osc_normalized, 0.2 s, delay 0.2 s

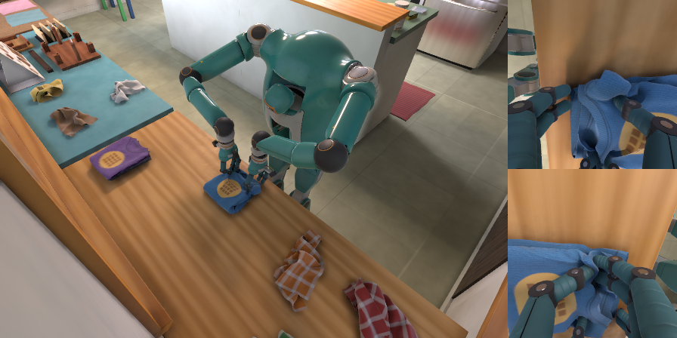R 374 -51 810, 0 6 -100, -99 -13 0, 0, tips 0 -6 142, 12 8 144, -12 8 144. L 345 65 803, 9 -5 -99, 99 8 9, 56, tips 0 37 146, 12 -36 147, -12 -36 147. Base. Camera 884 626 1761, -46 -48 -74, -72 69 0

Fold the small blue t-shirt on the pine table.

[0.000, 0.000, 0.000, 0.000, 0.000, 0.000, 1.00, 0.000, 0.000, 0.000, 0.000, 0.000, 0.000, 0.000, 0.000, 0.000, 0.003, 0.001, -0.007, 0.000, 0.000, 0.000, 0.13, 0.000, -0.010, 0.000, 0.000, 0.006, 0.000, 0.000, 0.006, 0.000, 0.000, 0.000, 0.000]
